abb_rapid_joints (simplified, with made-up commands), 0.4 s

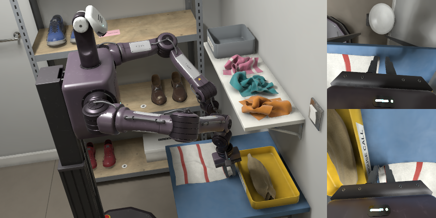R joints 91 26 -123 81 -53 -3 57, 559 -154 21, 17 0 -99, -99 0 -17, 20. L joints 91 13 -124 76 -53 0 66, 558 77 21, 17 0 -99, 99 0 17, 22. Torso joints 757. Base. Camera 240 -1318 1207, 4 82 -57, 99 -12 -9
T_ROB_R: MoveAbsJ [91.1,25.6,-122.9,81.4,-52.6,-3.0,57.1], v10, fine, tool0;
T_ROB_R: g_MoveTo 20.4;
T_ROB_L: MoveAbsJ [91.3,12.9,-124.4,76.1,-52.9,0.0,65.9], v10, fine, tool0;
T_ROB_L: g_MoveTo 21.6;
Set_torso [757.0];
Set_base [0.0,0.0,0.0];

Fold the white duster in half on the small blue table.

T_ROB_R: MoveAbsJ [92.3,26.9,-122.6,83.1,-53.0,-3.8,57.1], v40, fine, tool0;
T_ROB_R: g_MoveTo 23.4;
T_ROB_L: MoveAbsJ [92.1,13.2,-124.1,75.1,-52.9,0.1,64.8], v50, fine, tool0;
T_ROB_L: g_MoveTo 26.6;
Set_base [0.0,-0.1,0.0];
